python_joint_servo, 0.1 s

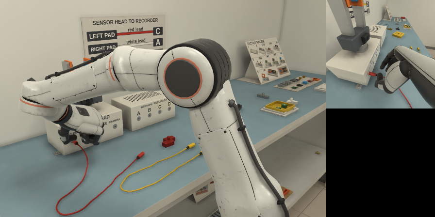R joints -4 18 92 -73 82 119, 701 -133 70, 48 -17 -86, -33 -95 0, 5, tips 24 48 155, 25 87 157, 9 62 105, -14 57 94, -31 56 84. Torso joints 356. Base. Camera 9 413 488, 51 -79 -35, -84 -54 -1
arm.servo_j([-0.077, 0.312, 1.612, -1.280, 1.423, 2.081])
arm.gripper.move(0.005)
arm.move_thumb(0.024, 0.048, 0.155)
arm.move_index(0.025, 0.087, 0.157)
arm.move_middle(0.009, 0.062, 0.105)
arm.move_ring(-0.014, 0.057, 0.094)
arm.move_little(-0.031, 0.056, 0.084)
torso.move(0.356)
base.move(0.000, 0.000, 0.000)

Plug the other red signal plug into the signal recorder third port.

arm.servo_j([-0.085, 0.278, 1.617, -1.297, 1.527, 2.071])
arm.gripper.move(0.009)
arm.move_thumb(0.024, 0.045, 0.155)
arm.move_index(0.025, 0.089, 0.157)
arm.move_little(-0.030, 0.056, 0.084)
